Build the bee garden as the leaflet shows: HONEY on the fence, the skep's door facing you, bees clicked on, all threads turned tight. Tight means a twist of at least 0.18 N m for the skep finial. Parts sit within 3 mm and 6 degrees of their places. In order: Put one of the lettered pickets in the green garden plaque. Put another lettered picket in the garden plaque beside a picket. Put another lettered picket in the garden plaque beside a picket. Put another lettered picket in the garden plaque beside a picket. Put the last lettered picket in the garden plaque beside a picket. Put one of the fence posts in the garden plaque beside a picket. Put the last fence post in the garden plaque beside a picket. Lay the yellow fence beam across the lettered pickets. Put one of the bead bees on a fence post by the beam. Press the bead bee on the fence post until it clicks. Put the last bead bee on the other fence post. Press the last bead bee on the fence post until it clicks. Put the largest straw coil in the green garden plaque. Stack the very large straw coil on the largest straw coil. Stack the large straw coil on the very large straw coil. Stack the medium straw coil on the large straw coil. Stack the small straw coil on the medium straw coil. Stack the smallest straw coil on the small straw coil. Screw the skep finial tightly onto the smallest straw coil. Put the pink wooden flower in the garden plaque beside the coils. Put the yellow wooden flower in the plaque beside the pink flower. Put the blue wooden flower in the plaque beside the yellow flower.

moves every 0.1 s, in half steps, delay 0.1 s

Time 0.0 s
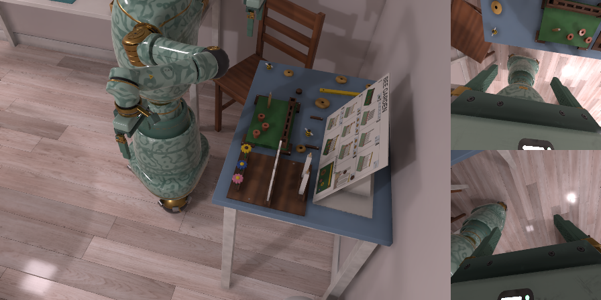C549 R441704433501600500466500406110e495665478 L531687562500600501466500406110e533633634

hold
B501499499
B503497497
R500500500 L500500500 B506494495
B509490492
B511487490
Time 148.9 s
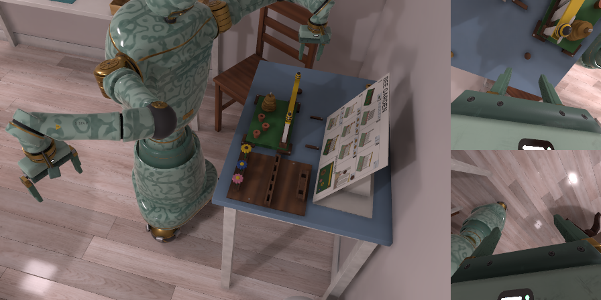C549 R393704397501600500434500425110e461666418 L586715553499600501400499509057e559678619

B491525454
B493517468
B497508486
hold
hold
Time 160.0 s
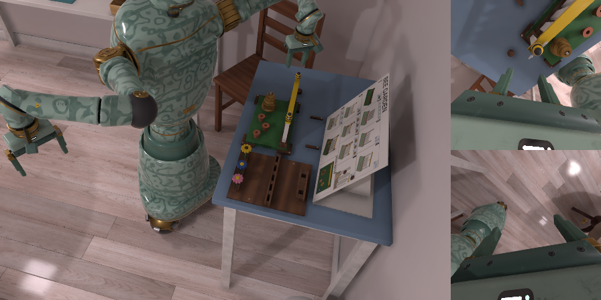C549 R379704413501600500426500433110e448666427 L573719547496599509405499468052e571671614

L547590538491466492500
L532584525494478494500
L517572514498488496500
L508550507
L502532504
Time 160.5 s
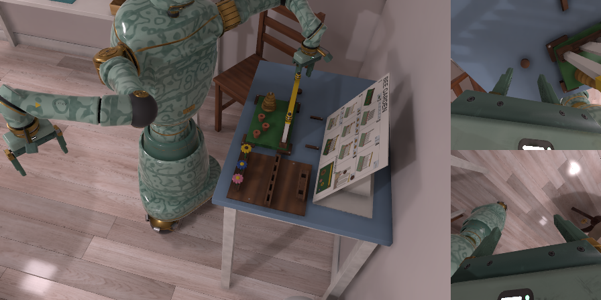C549 R379704413501600499426500433110e448666427 L584741555498600501417499444052e566685624

L499514502
hold
hold
hold
L500506500
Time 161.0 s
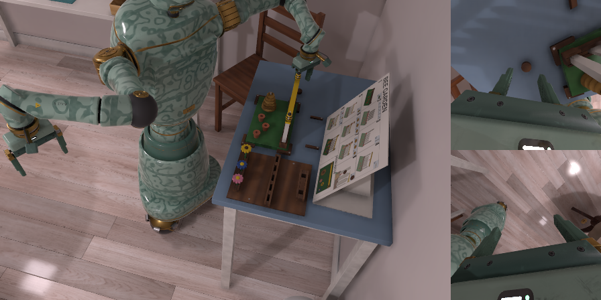C549 R379704413501600499426500433110e448666427 L584746556499600501417499444052e565686625

L498516499
L497530501
L495542502
L497544501
L500540500
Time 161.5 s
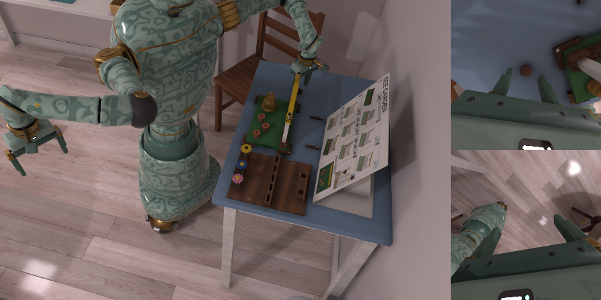C549 R379704413501600499426500433110e448666427 L583753555499600501417499444052e566686624

L500528500498500499500
L497516501498500499483
L497508501
L500502500
hold
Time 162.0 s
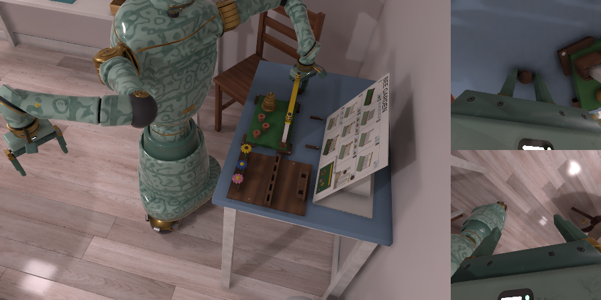C549 R379704413501600499426500433110e448666427 L583759555499600500417499444035e567686623

L499500502500500500465
hold
hold
hold
L500496500
L500482500
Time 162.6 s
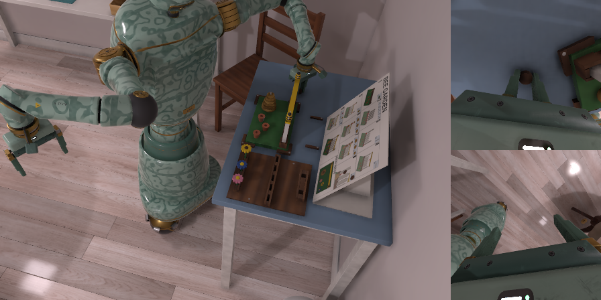C549 R379704413501600499426500433110e448666427 L583759555499600500417499444025e567686623

L498464499
L497432498500498500500
L493404496500496500500
L487390490502492501500
L479384484502488501500
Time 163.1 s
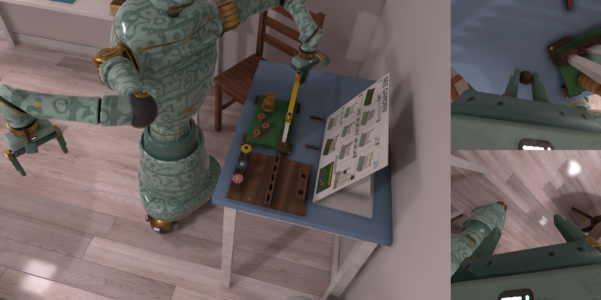C549 R379704413501600499426500433110e448666427 L582742555500600499419499442025e565686625

L469386473502482501500
L457394466502476501500
L447410459502470501500
L440430452501466503500
L432472446499460502500e524460445
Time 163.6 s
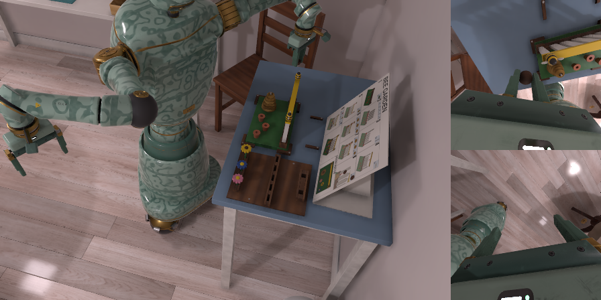C549 R379704413501600499426500433110e448666427 L571714546500600501434501425025e570676617

L424510439499456502500e525468436
L421538437499456502500e523466430
L426554440499458502500e522474425
L446564458499468502500
L467564477497482501500
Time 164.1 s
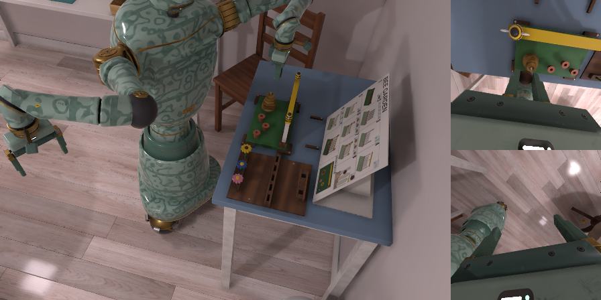C549 R379704413501600499426500433110e448666427 L552721530500600502467502406025e576666599

L483548490497492501500
L493530496
L497516498
hold
hold
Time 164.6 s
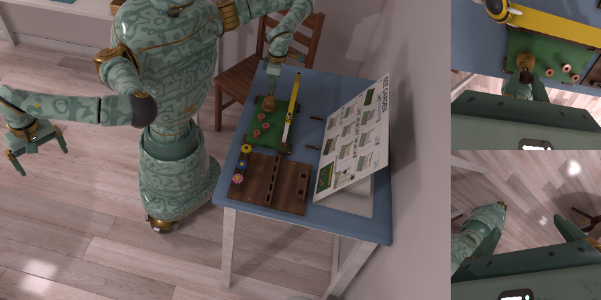C549 R379704413501600499426500433110e448666427 L549731528499600501473501404025e579669593

hold
L499500502
L499502502499498502500
L500506500
L500508500
L500508500
L499510502
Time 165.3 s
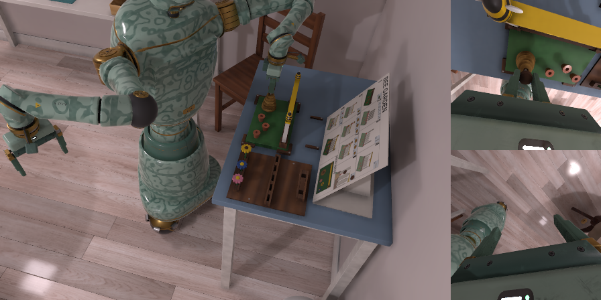C549 R379704413501600499426500433110e448666427 L549732528499600501474500404025e579670593

L499510502
L500508500
L498508499
L497508501
L499508502
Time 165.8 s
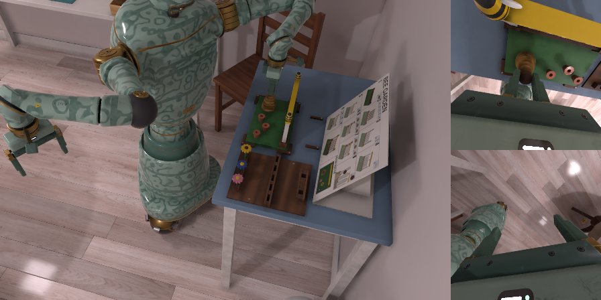C549 R379704413501600499426500433110e448666427 L549735528499600501474500404025e579671593

L499498502
L500496500
hold
hold
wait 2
L499482502
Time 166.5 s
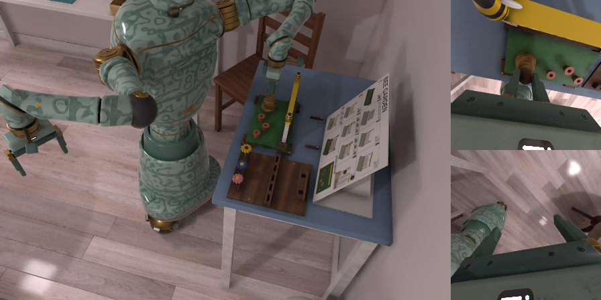C549 R379704413501600499426500433110e448666427 L549735528499600501474500404025e579671593

L499468502
L499476502
hold
L500498500
hold
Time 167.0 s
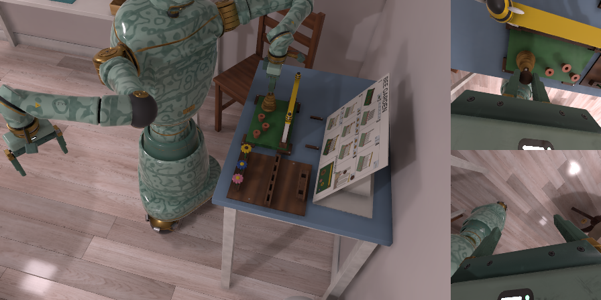C549 R379704413501600499426500433110e448666427 L549731528499600501474500404025e579669594

hold
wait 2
L499502502
L499506502
L500508500
L500508500
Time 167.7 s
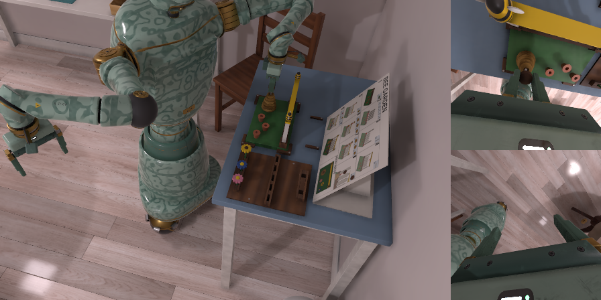C549 R379704413501600499426500433110e448666427 L549731528499600501474500404025e579669594

L500510500
L499510502
L499508502
L500508500
L500508500
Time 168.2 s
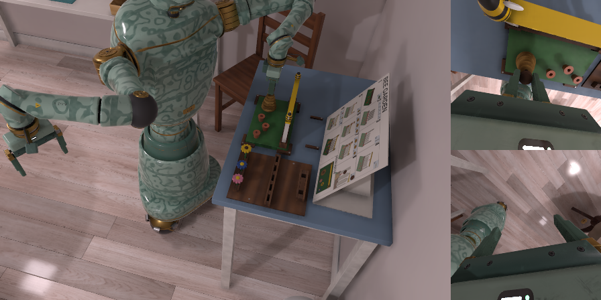C549 R379704413501600499426500433110e448666427 L549734528499600501474500404025e579671593

L499508502
L497510501
hold
L500500500
hold
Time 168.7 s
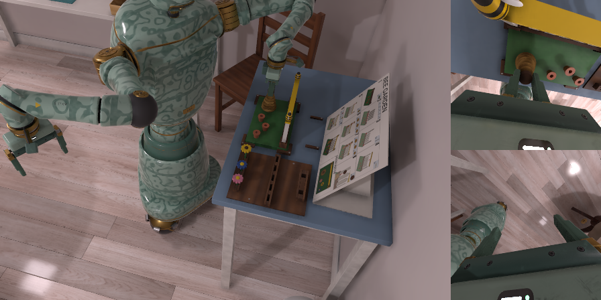C549 R379704413501600499426500433110e448666427 L549736528499600501474500404025e579672593

hold
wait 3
L500500500500530500500
L498500499500562500500
L498500499498582499500
L497500501497596501500
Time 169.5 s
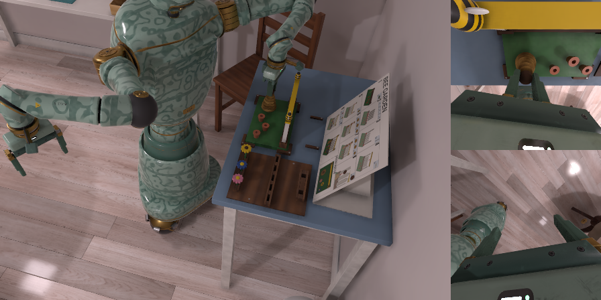C549 R379704413501600499426500433110e448666427 L549736528499600501445500416025e579673593

L499500502500602500500
L499500502500604500500
L499500502500604500500
L499500502500604500500
L499500502500604500500
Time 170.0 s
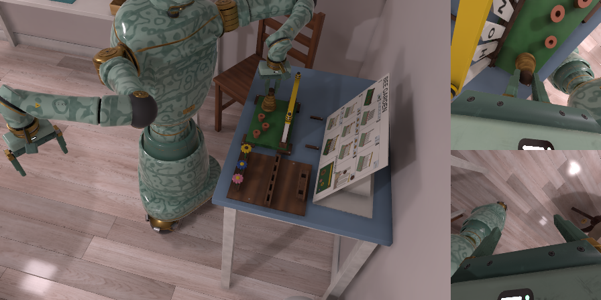C549 R379704413501600499426500433110e448666427 L549736528499600501400499500025e580677593

L499500502500602500500
L499500502500602500500
L499500502500604500500
L501500503500604500500
L502500501500604500500
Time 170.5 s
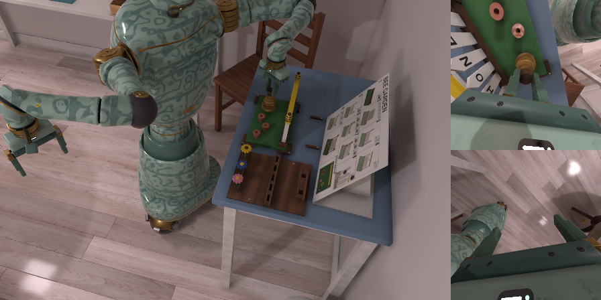C549 R379704413501600499426500433110e448666427 L549736528500600501445499584025e580681593

L500500500500602500500
L502500501500604500500
L502500501500604500500
L502500501500602500500e499508502
L502500501498602499500
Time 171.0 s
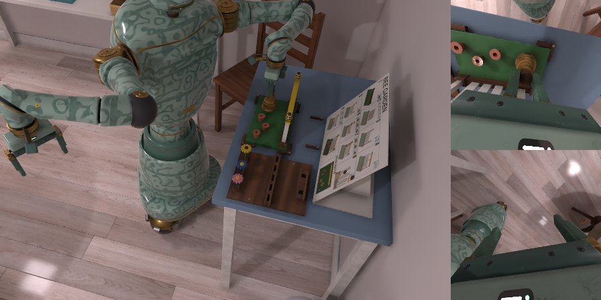C549 R379704413501600499426500433110e448666427 L549736528500600501541499591025e580685593

L500500500498604499500
L501500498500604500500
L501500498500604500500
L501500498498602499500
L500500500498602499500
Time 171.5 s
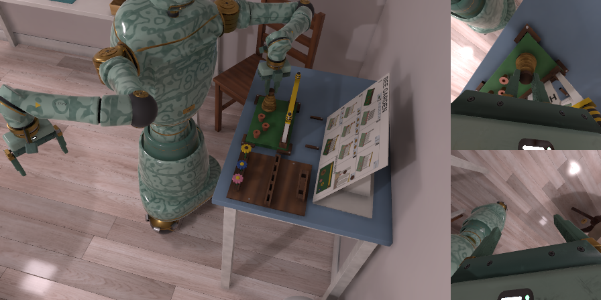C549 R379704413501600499426500433110e448666427 L549736528500600500599500515025e580688593

L500500500500604500500
L500500500500600500500
L500500500497588501500
L498500499499570502510
L498500499500540500500
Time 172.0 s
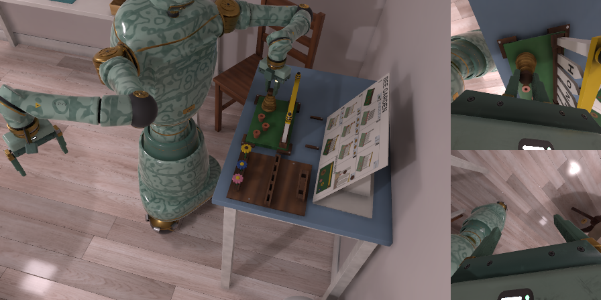C549 R379704413501600499426500433110e448666427 L549736528499600500573500431026e580693593

hold
hold
L499498502500494500500
L499498502500470500500
L500500500500442500500
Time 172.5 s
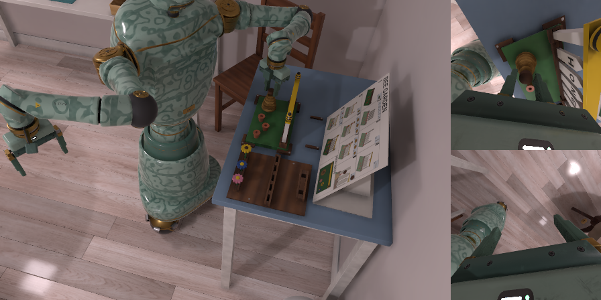C549 R379704413501600499426500433110e448666427 L549736528499600500568501427035e580694592

L500500500500418500500
L499498502500400500500
L499498502500394500500
L499500502500394500500
L500500500500394500500
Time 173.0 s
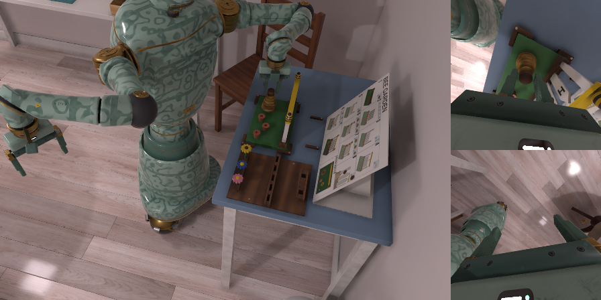C549 R379704413501600499426500433110e448666427 L549736528500600500600500505035e580690593

L500498500500394500500
L499498502500394500500
L499498502500394500500
L499500502502396501500
L500500500502396501500
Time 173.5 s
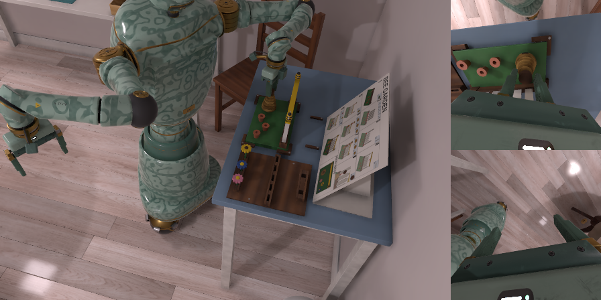C549 R379704413501600499426500433110e448666427 L549736528500600500547500588035e580686593

L498498499500394500500
L498498499500394500500
L499498502500396500500
L499500502500394500500
L500500500502394501500e499476497
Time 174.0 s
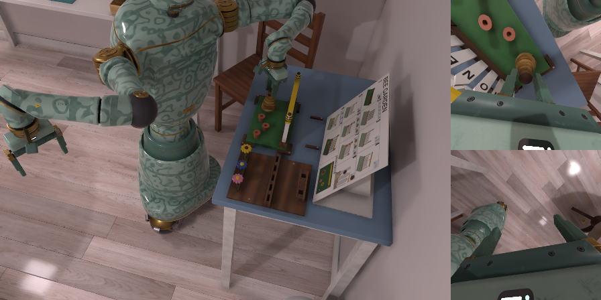C549 R379704413501600499426500433110e448666427 L549736528500600501450500587035e580682593

L500498500502394501500
L498498499500394500500
L498500499500394500500
L500500500500396500500
L500498500500394500500
